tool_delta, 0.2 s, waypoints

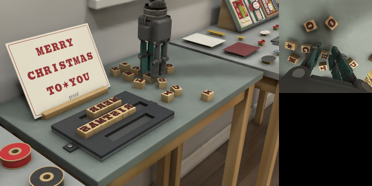R 48 397 949, 0 100 -1, 69 -1 -72, 31. Camera 1195, 1 45 89, 100 -2 0

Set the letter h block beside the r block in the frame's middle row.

R500501508500500501500
